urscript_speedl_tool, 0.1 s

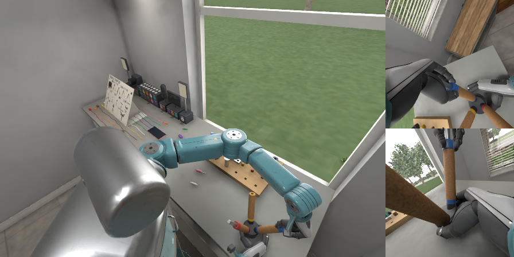R 199 845 307, 5 36 93, 100 0 -6, 60, tips 15 9 124, 23 84 125, 6 83 125. L 276 702 253, -38 88 27, -85 -45 28, 18, tips 15 -29 124, 24 -61 125, 5 -63 124. Base. Camera 863, -4 65 76, 100 6 0

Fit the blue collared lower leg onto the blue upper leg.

speedl(in_tool([0.000, 0.000, 0.000, 0.00, 0.00, 0.00]), a=5) # right
rq_move(136) # right
set_thumb([0.000, 0.000, 0.000]) # right
set_index([0.000, 0.000, 0.000]) # right
set_middle([0.000, 0.000, 0.000]) # right
speedl(in_tool([0.003, 0.001, -0.047, 0.00, 0.00, 0.00]), a=5) # left
rq_move(246) # left
set_thumb([0.000, 0.000, 0.000]) # left
set_index([0.000, 0.000, 0.000]) # left
set_middle([0.000, 0.000, 0.000]) # left
set_base([0.000, 0.000, 0.00])
